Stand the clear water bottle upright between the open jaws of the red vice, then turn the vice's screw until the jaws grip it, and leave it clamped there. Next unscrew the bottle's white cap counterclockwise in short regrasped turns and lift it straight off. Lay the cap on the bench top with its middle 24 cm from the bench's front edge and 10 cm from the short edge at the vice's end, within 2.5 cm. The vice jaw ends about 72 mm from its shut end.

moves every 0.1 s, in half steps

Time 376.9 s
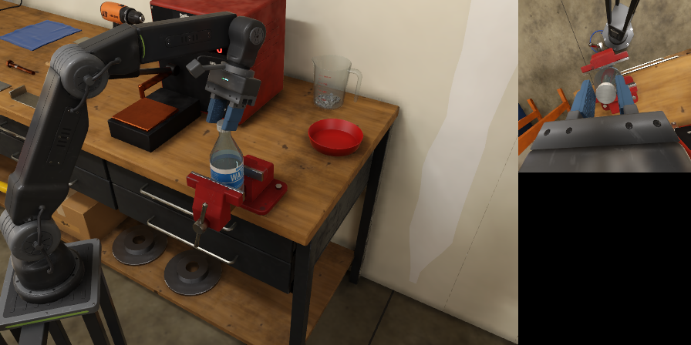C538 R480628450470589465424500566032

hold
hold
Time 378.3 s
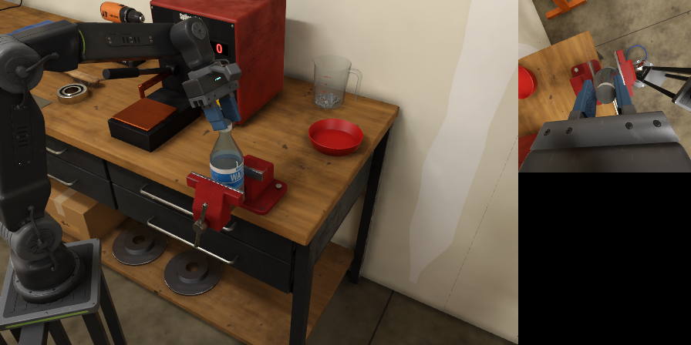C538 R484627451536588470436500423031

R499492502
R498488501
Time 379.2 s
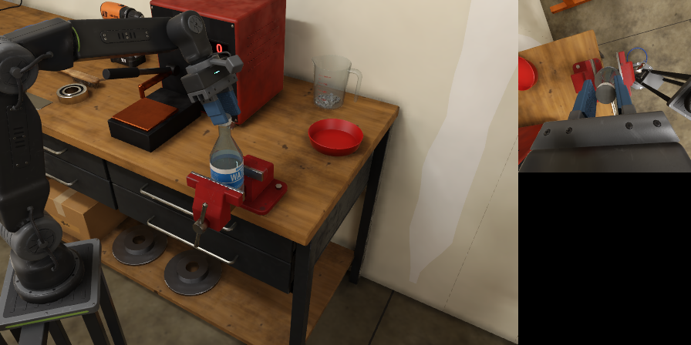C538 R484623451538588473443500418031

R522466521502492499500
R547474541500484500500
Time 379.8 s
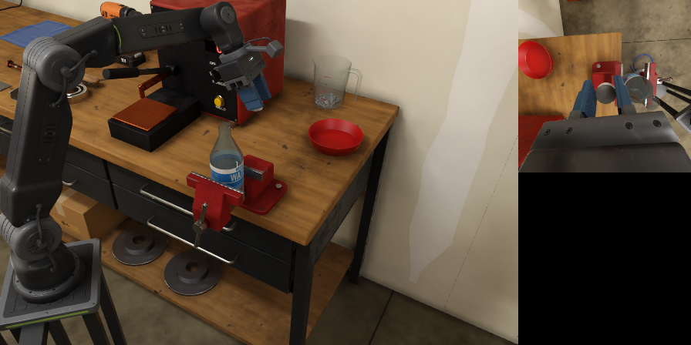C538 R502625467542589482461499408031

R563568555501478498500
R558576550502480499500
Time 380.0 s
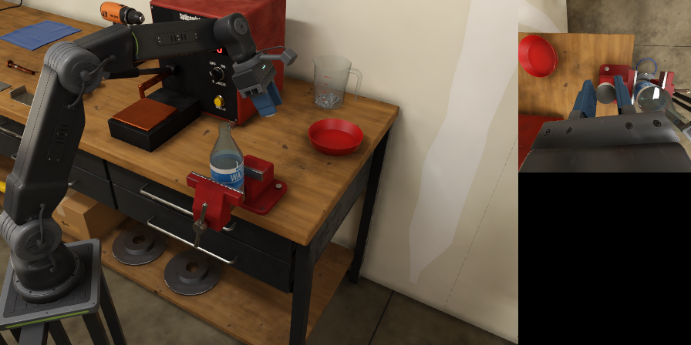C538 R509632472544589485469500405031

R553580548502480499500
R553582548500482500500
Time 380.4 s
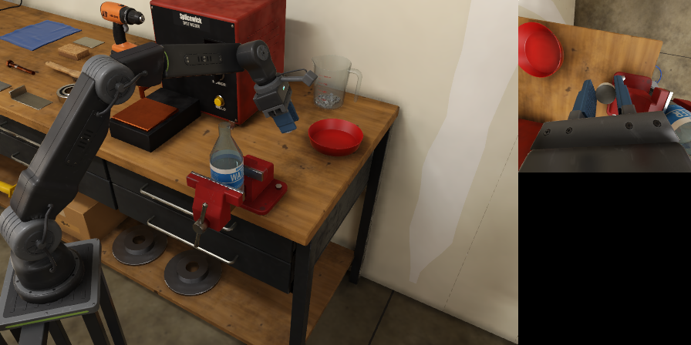C538 R520649482545589491482499402031

R552582546501480498500
R552582546500482500500
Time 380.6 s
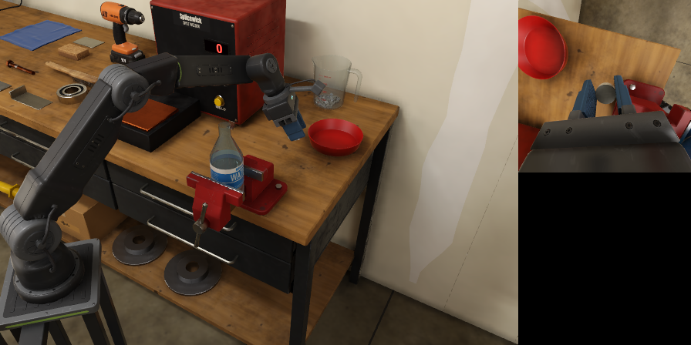C538 R526658487546589494489499401031

R552582546500482500500
R549582542502484499500
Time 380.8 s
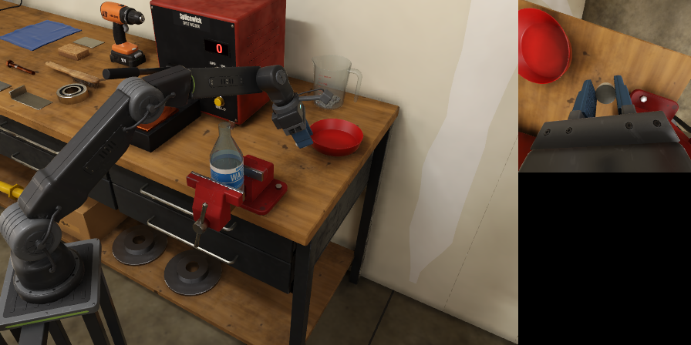C538 R532667492546589497495499400031

R541582536502486499500
R533580530500490500500
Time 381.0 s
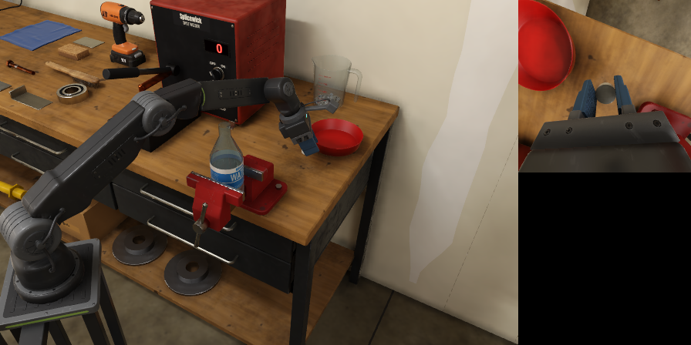C538 R536676495546589500500500400031

R522574521499494498500
R514566513
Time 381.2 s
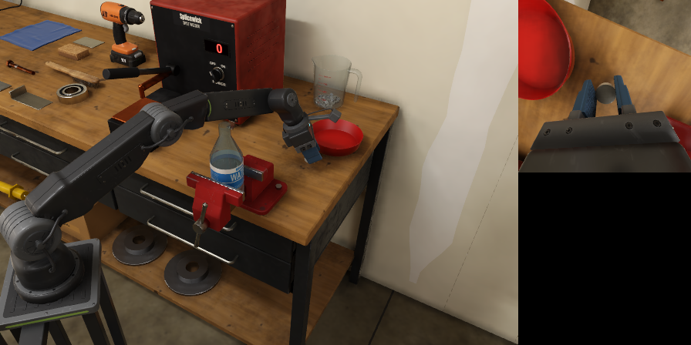C538 R538682497546589500501499400031

R508546508502498499500
R503528503500500500515
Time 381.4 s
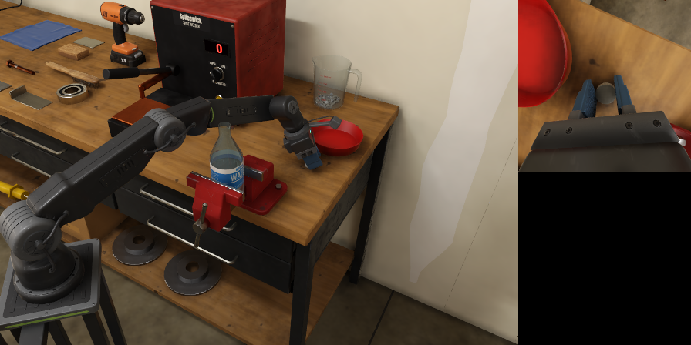C538 R538687498546589501502500400031

R500510500500500500500
hold
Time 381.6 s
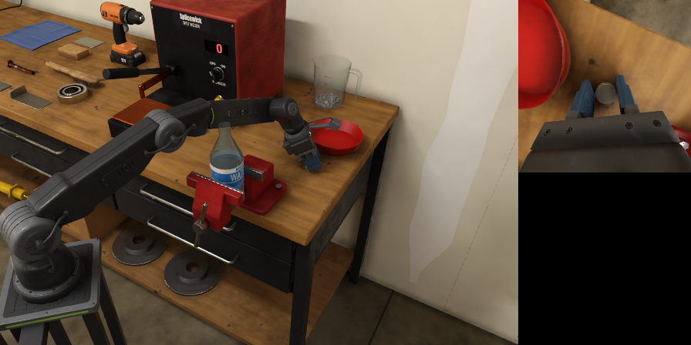C538 R539689498546589500502500400036

R500500500
hold
hold
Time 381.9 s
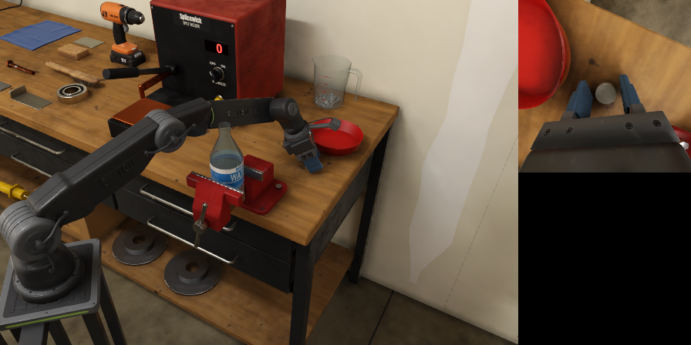C538 R539689498546589501502500400046

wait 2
R499486498500500500511
R497468497500500500527
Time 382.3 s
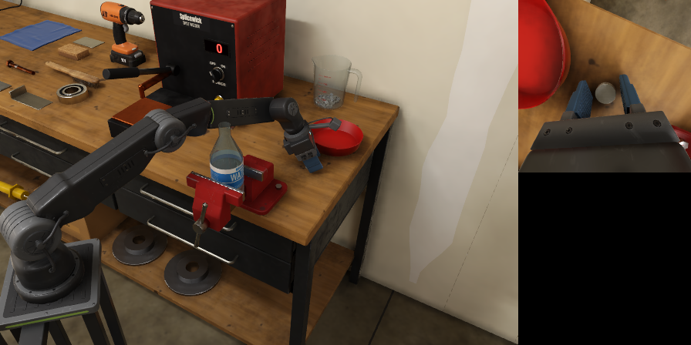C538 R539689498546589501502500400046

R492440494
R487422491500500500540
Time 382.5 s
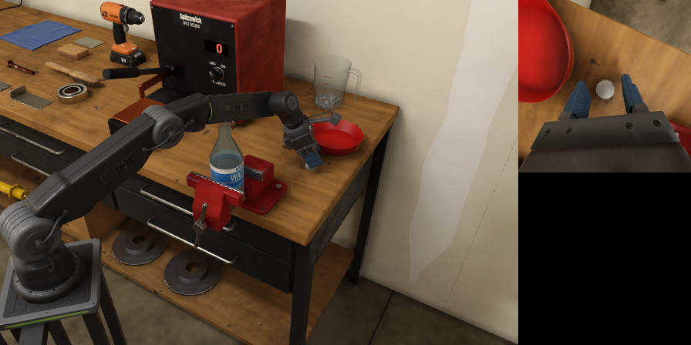C538 R538682497546589501502500400055

R481412485500500500533
R476416482500500500530
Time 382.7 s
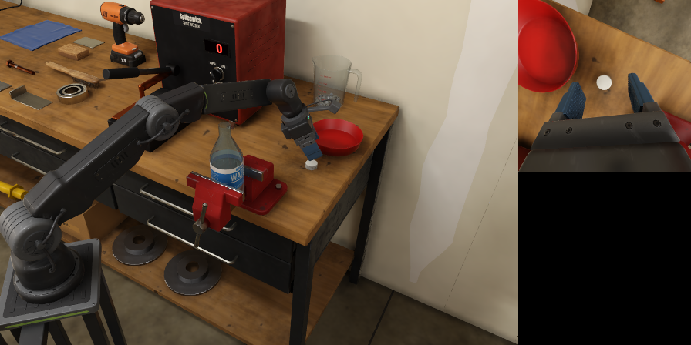C538 R536673496547589501502500400073

R481434483
R487458489
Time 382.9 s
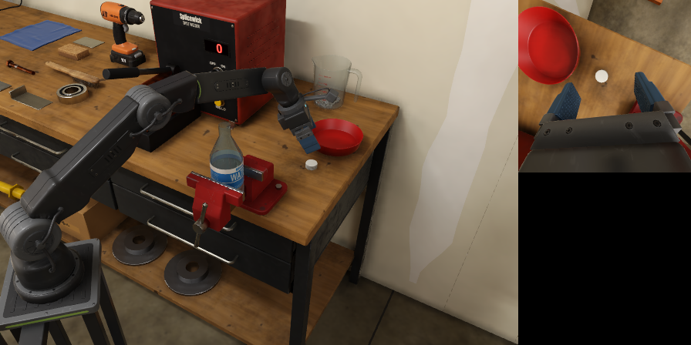C538 R534665494547588501502500400091

R494482493
R498494499
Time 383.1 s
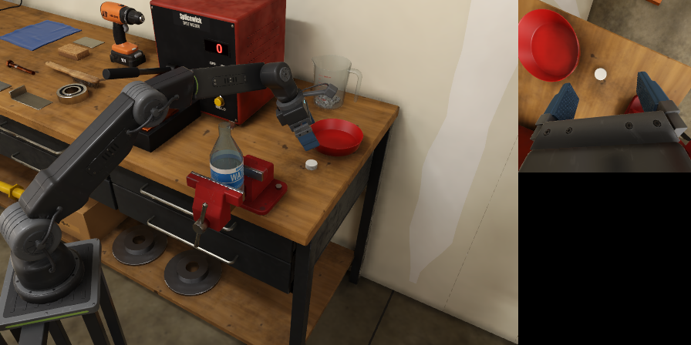C538 R533662493547588501502500400094

hold
hold
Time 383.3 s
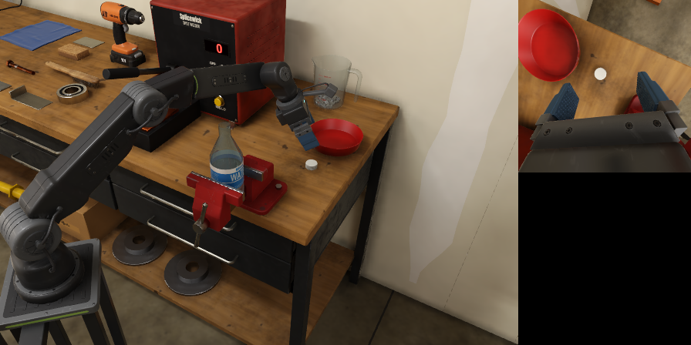C538 R533662493547589501502500400094

hold
hold
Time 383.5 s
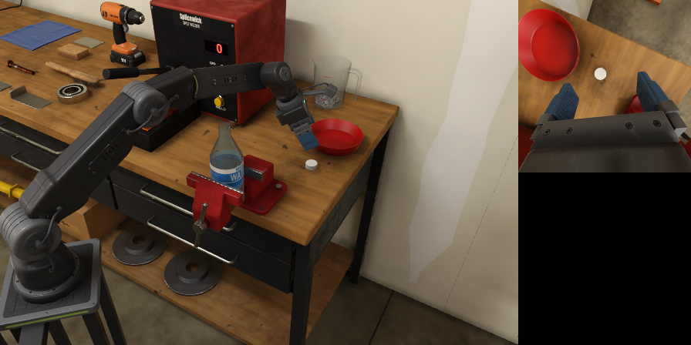C538 R533662493546589501502500400094

hold
hold
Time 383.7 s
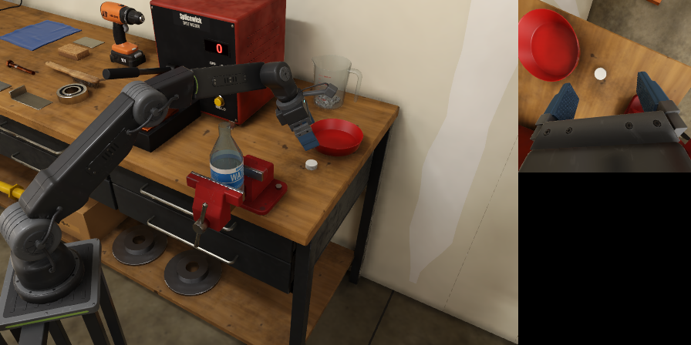C538 R533662493546589501502500400094

hold
hold
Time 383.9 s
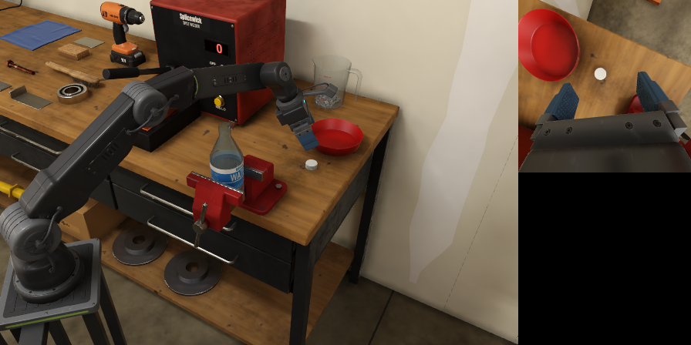C538 R533662493546589501502500400094

hold
hold
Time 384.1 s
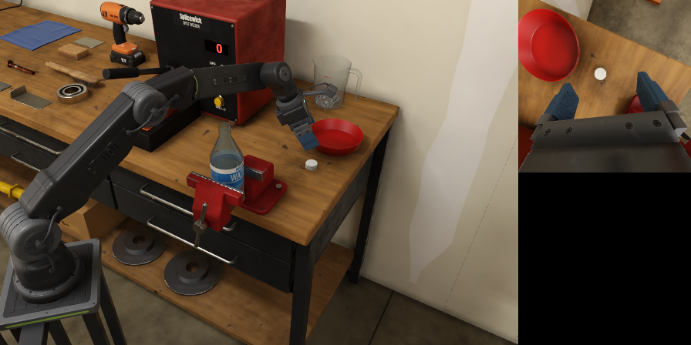C538 R533662493546589501502500400094

done
